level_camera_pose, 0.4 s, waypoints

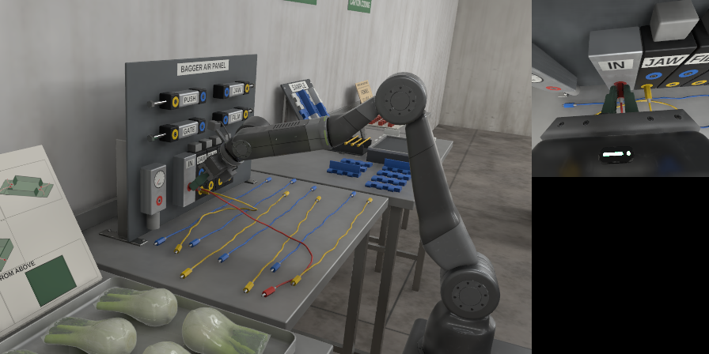R -156 427 1303, -64 71 29, 42 1 91, 12. Base. Camera 538, 2 29 96, 100 -6 0
R461607576436571529542501591012 B500500500

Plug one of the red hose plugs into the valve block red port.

R461607576436571529542501591024 B499500500
